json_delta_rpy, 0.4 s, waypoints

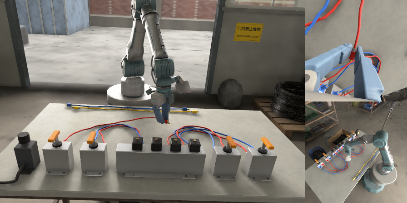R 499 180 878, -9 9 -99, -72 68 13, 13. Base. Camera 1413 101 1369, -91 2 -40, 0 100 4

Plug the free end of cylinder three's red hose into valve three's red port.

{"arm": {"position": {"x": 88.2, "y": -31.3, "z": 4.0}, "rotation": {"roll": -3.0, "pitch": -3.1, "yaw": -25.8}, "grip": 0.07}}
